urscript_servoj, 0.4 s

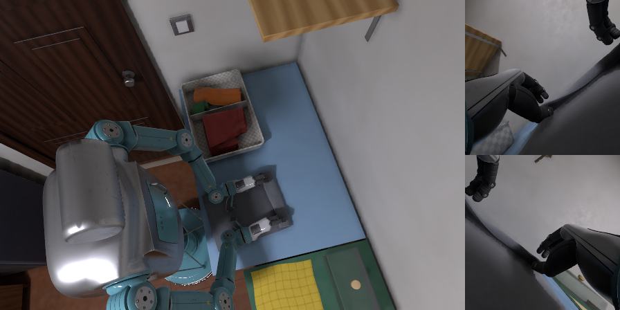R joints 37 22 -93 71 -65 -73 128, 521 -119 833, 82 0 -57, 57 0 82, 20, tips 15 30 124, 21 65 125, 5 65 125. L joints 45 11 -108 64 -51 -82 130, 523 60 833, 82 1 -58, -58 0 -82, 20, tips 15 -29 124, 21 -64 125, 4 -64 125. Torso joints 383. Base. Camera 363 -256 2044, 5 37 -93, 95 -32 -7
servoj([0.6459, 0.3820, -1.6214, 1.2413, -1.1391, -1.2728, 2.2325]) # right
rq_move(202) # right
set_thumb([0.015, 0.030, 0.124]) # right
set_index([0.021, 0.065, 0.125]) # right
set_middle([0.005, 0.065, 0.125]) # right
servoj([0.7889, 0.1849, -1.8866, 1.1195, -0.8951, -1.4227, 2.2619]) # left
rq_move(202) # left
set_thumb([0.015, -0.029, 0.124]) # left
set_index([0.021, -0.064, 0.125]) # left
set_middle([0.004, -0.064, 0.125]) # left
set_torso([0.383])
set_base([0.000, 0.000, 0.0000])

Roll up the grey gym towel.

servoj([0.6302, 0.4037, -1.6222, 1.2925, -1.1453, -1.2953, 2.2085]) # right
rq_move(205) # right
set_index([0.021, 0.064, 0.125]) # right
set_middle([0.005, 0.063, 0.125]) # right
servoj([0.7794, 0.2046, -1.8877, 1.1734, -0.9048, -1.4529, 2.2378]) # left
rq_move(206) # left
set_thumb([0.015, -0.030, 0.125]) # left
set_middle([0.004, -0.063, 0.125]) # left
